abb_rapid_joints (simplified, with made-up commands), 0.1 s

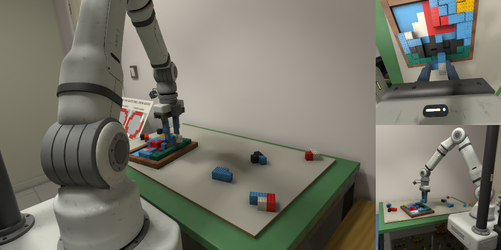R joints -35 24 116 0 40 119, 439 268 93, 0 0 -100, 99 12 0, 37. Torso joints 553. Base. Camera -61 -403 363, 63 73 -27, 74 -67 -8
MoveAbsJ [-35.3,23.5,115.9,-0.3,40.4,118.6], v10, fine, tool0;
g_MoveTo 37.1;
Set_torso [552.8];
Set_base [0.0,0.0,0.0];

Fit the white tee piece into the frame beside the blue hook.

MoveAbsJ [-42.4,23.4,116.3,-0.3,40.2,124.3], v400, fine, tool0;
g_MoveTo 27.2;
Set_base [0.1,0.0,0.0];
